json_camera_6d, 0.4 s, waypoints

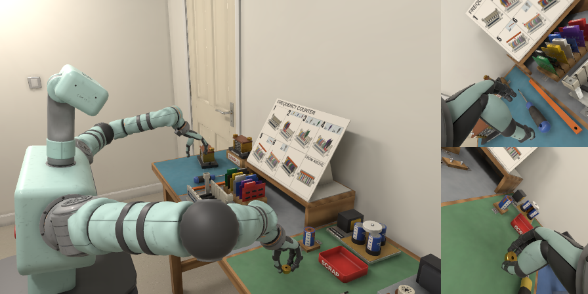R 171 314 889, 3 94 33, 89 -17 42, 18, tips 13 23 104, 18 53 105, 3 54 106. L -102 28 1464, 3 94 33, -91 16 -38, 66, tips 13 0 104, 18 -78 105, 3 -79 106. Base. Camera 658, -2 -94 -33
{"right": {"position": [0.171, 0.314, 0.889], "rotation": [-0.450, -0.281, 0.848, 0.893, -0.173, 0.417], "gripper": 0.018, "thumb": [0.013, 0.023, 0.104], "index": [0.018, 0.053, 0.105], "middle": [0.003, 0.054, 0.106]}, "left": {"position": [-0.102, 0.028, 1.464], "rotation": [0.415, 0.292, -0.862, -0.910, 0.161, -0.383], "gripper": 0.066, "thumb": [0.013, 0.000, 0.104], "index": [0.018, -0.078, 0.105], "middle": [0.003, -0.079, 0.106]}, "base": [0.000, 0.000, 0.000]}

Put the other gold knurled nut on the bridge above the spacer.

{"right": {"position": [0.136, 0.230, 0.942], "rotation": [-0.715, -0.212, 0.666, 0.698, -0.256, 0.669], "gripper": 0.002, "thumb": [0.014, 0.040, 0.099], "index": [0.017, 0.043, 0.102], "middle": [0.004, 0.048, 0.103]}, "left": {"position": [-0.102, 0.028, 1.464], "rotation": [0.416, 0.295, -0.860, -0.909, 0.163, -0.383], "gripper": 0.067, "thumb": [0.013, 0.000, 0.104], "index": [0.018, -0.078, 0.105], "middle": [0.003, -0.078, 0.106]}, "base": [0.000, 0.000, 0.000]}
